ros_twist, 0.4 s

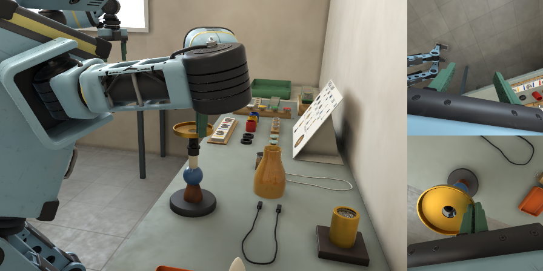R 369 -280 249, 0 0 -100, -20 -98 0, 3. L 426 431 361, 1 0 -100, 100 8 1, 74. Base. Camera -113 -948 529, 56 76 -33, 81 -59 2

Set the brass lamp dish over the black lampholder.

right_twist: {linear: {x: 0.006, y: 0.005, z: -0.024}, angular: {x: 0.03, y: 0.00, z: 0.00}}
right_gripper: {position: 0.000}
left_twist: {linear: {x: 0.000, y: 0.000, z: 0.000}, angular: {x: 0.00, y: 0.00, z: 0.00}}
left_gripper: {position: 0.074}
cmd_vel: {linear: {x: 0.000, y: 0.000}, angular: {z: 0.000}}
